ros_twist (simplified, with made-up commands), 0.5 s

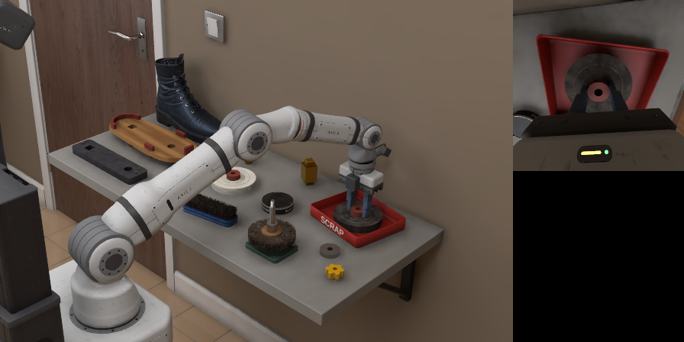R 774 -130 40, 0 0 -100, 1 -100 0, 39. Base. Camera -727 -1241 1169, 62 62 -48, 71 -71 1

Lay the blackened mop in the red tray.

twist: {linear: {x: 0.001, y: 0.000, z: 0.003}, angular: {x: 0.01, y: 0.00, z: 0.00}}
gripper: {position: 0.059}
cmd_vel: {linear: {x: 0.000, y: 0.000}, angular: {z: 0.000}}
